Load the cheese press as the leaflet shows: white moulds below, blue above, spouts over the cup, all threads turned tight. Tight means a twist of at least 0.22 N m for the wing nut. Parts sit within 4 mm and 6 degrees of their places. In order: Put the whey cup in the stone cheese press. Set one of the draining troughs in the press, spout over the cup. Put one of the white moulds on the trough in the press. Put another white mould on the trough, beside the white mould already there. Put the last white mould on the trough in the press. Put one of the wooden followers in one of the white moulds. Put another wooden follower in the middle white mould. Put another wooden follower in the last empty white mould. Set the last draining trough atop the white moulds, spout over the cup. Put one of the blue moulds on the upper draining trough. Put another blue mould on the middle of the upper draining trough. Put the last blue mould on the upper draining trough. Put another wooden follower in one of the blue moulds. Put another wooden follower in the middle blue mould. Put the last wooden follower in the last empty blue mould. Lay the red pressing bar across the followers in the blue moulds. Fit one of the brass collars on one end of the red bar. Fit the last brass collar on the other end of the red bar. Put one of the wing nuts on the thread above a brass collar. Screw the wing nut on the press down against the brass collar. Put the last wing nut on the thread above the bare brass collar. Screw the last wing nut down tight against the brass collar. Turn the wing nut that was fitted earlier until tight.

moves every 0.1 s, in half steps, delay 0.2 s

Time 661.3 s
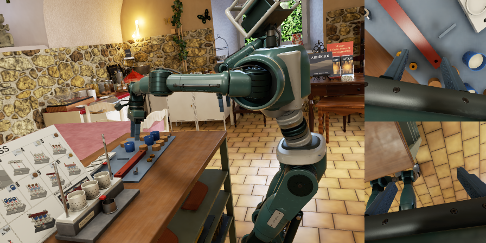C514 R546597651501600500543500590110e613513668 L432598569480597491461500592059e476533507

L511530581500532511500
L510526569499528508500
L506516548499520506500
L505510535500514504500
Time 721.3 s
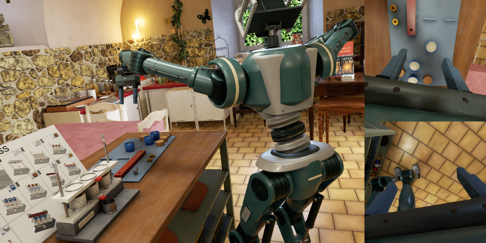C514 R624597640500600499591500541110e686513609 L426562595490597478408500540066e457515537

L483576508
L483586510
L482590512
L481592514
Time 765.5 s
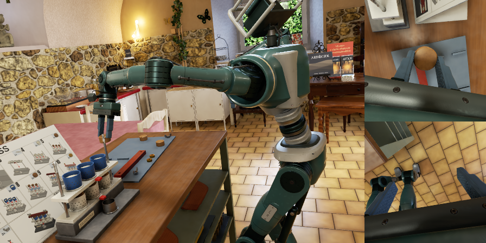C514 R564597663501600499555500583110e633513670 L413578517481595474420500560039e478523480

L481488392498486499500e517504464
L489494387498486499500e519504460
L497496390499486502500e521508457
L502500388499486502500
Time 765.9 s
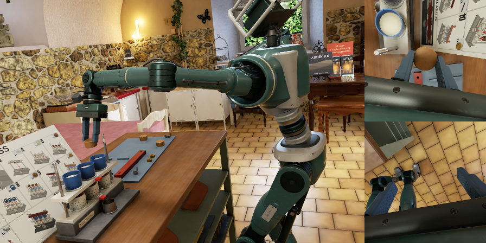C514 R564597663501600499555500583110e633513670 L408575498483595473414500551039e481524472

L504500389500486500500
L504500389500486500500
L502500392500486500500
L503500401498488499500
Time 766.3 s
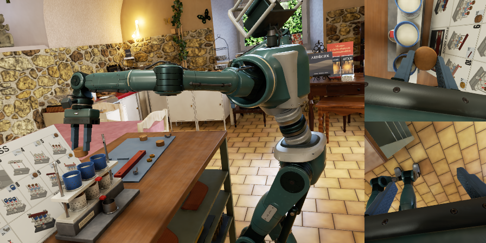C514 R564597663501600499555500583110e633513670 L407574474486595471409500542039e485527463

L501500420498492499500
L501500442497494501500
L500500463499496502500
L501500483
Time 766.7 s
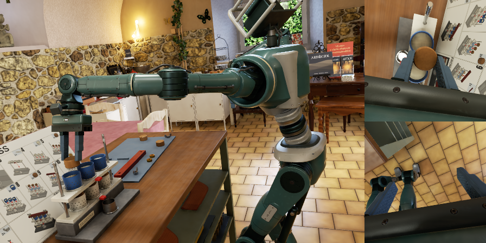C514 R564597663501600499555500583110e633513670 L408574451489595470406500533039e488529459

L501500494500498500500
hold
hold
hold
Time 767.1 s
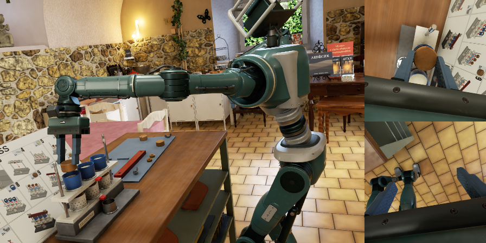C514 R564597663501600499555500583110e633513670 L408574446489595469405499531039e488530458

hold
L502510501
L502518501
L500520500
L499516502
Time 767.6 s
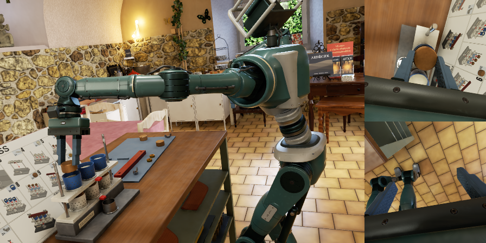C514 R564597663501600499555500583110e633513670 L408576446490595469405500531039e488530458

L499514502
L500516500
L500514500
L500512500
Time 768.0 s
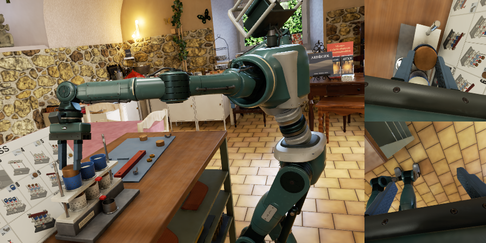C514 R564597663501600499555500583110e633513670 L408579446490594469405500531039e488531458

hold
hold
hold
L500502500500500500512
hold
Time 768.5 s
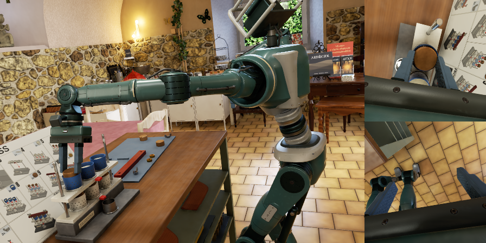C514 R564597663501600499555500583110e633513670 L408581446489594469405500531039e489532458

hold
hold
hold
hold
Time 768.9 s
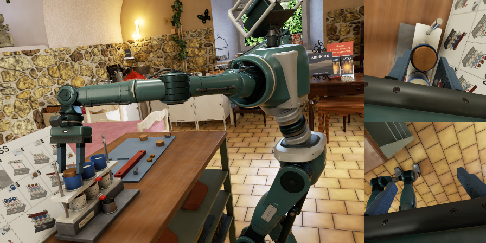C514 R564597663501600499555500583110e633513670 L408581446489594469405500531051e489532458

L500476500500500500504
L502454505
L507440525
L513446547501500498500
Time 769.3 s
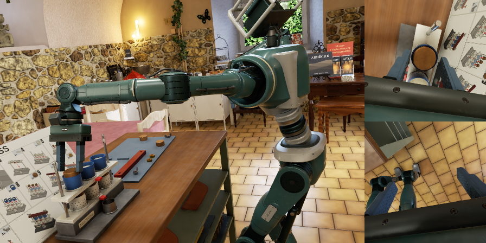C514 R564597663501600499555500583110e633513670 L408578446490595469405500531055e489531458

L520470576503500499500
L527502596505500498500
L531520607505500498500
L533526607506500496500
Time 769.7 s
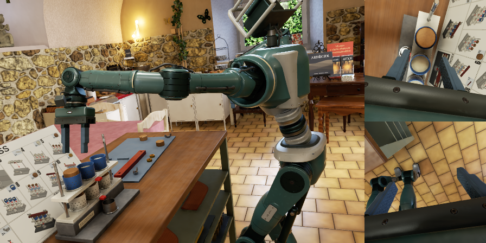C514 R564597663501600499555500583110e633513670 L411570458490595470405499531055e489529458

L532530609508500497500e493494510
L532530609508500497500
L530528608508500497500
L532530609508500497500
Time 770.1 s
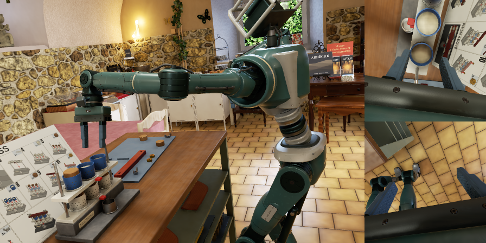C514 R564597663501600499555500583110e633513670 L418575480491596474405500531055e488529459

L531530607508500497500
L531528607507500499500
L531528607507500499500e478486541
L531528607508500497500
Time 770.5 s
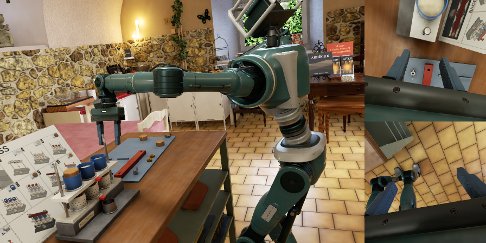C514 R564597663501600499555500583110e633513670 L424581503493597479405500531055e485528464

L531526607508500497500
L533528607508500497500
L533528607507500499500
L531528607507500499500
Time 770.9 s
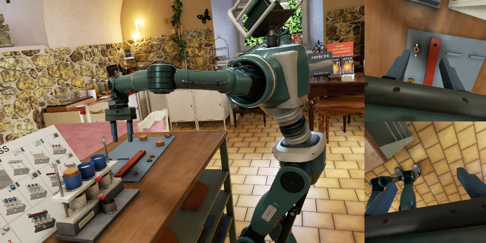C514 R564597663501600499555500583110e633513670 L431587525494598483405500531055e480526474

L531526607508500497500
L531526607508500497500e481500575
L531526607507500499500e485502576
L531528607507500499500e488506580
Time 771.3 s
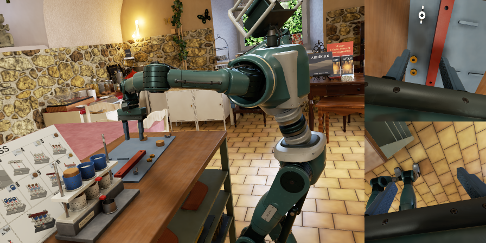C514 R564597663501600499555500583110e633513670 L437592548496599488405500531055e475526487

L531528607507502499500
L529528606507502499500
L531528607508500497500
L531526607
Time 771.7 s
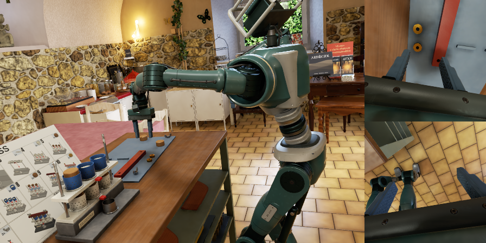C514 R564597663501600500555500583110e633513670 L443598570497600492405500531055e472527504

L532526609507500499500
L532526605507500499500
L526524592507500499500
L524520577
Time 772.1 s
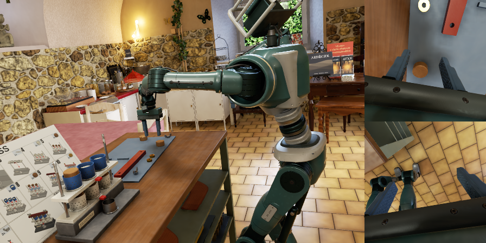C514 R564597663501600499555500583110e633513670 L449603590499600496405500531055e473532523

L516514555504500500500
L511508535
L504504517
hold
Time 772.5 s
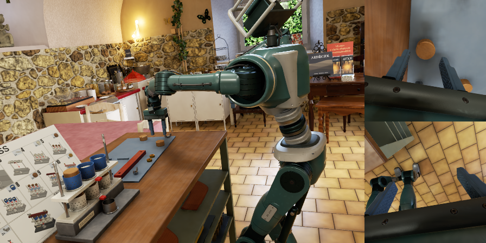C514 R564597663501600499555500583110e633513670 L454608606500600499405500531055e477537537

hold
hold
L498512495
L495526491
L496536490
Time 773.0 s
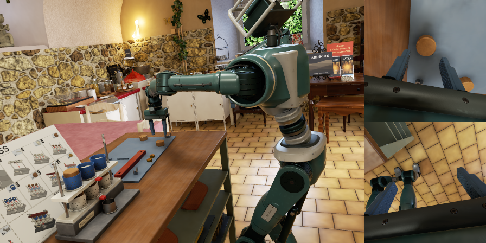C514 R564597663501600499555500583110e633513670 L454608608500600500405500531055e478538539

L496534494
L499530497
L500524500
L500516500
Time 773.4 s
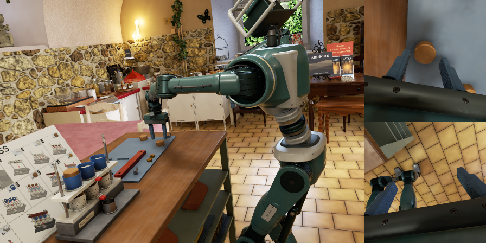C514 R564597663501600499555500583110e633513670 L454614607500600500405500531055e478541538

L500510500
L500506500
hold
hold
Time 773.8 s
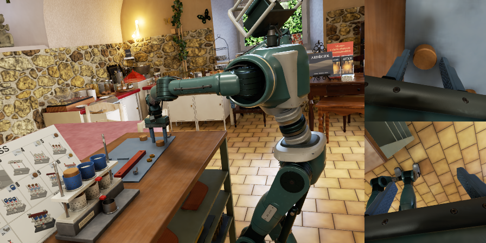C514 R564597663501600499555500583110e633513670 L454618606500600500405500531055e478543539

hold
L500498500500500500479
hold
hold
hold
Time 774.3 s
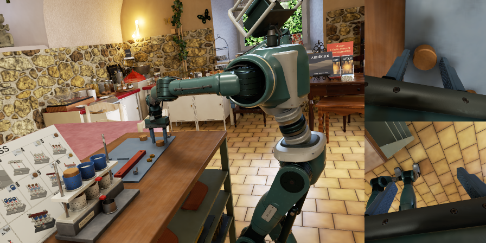C514 R564597663501600499555500583110e633513670 L454618606500600500405500531055e478543539

hold
hold
L500500500500500500493
hold
L500500500500500500504
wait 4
L500478500
L499452497
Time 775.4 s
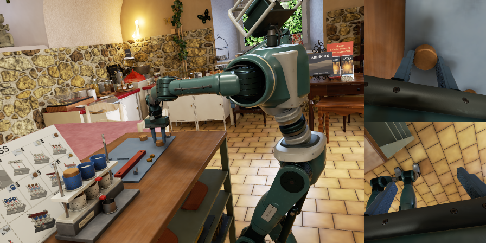C514 R564597663501600499555500583110e633513670 L454618606500600500405500531039e478543539

L496428490e493454480
L490422476e491450470
L475432446e483458443
L462452416e478470419
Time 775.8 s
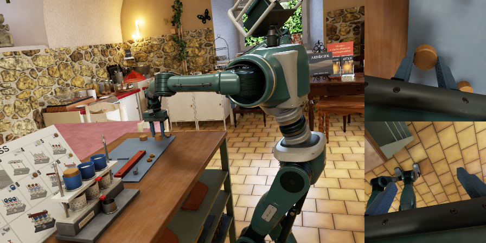C514 R564597663501600499555500583110e633513670 L453608605499600500405499531039e477538537

L453466400e480476404
L454474398e486478409
L456476399
L454474398
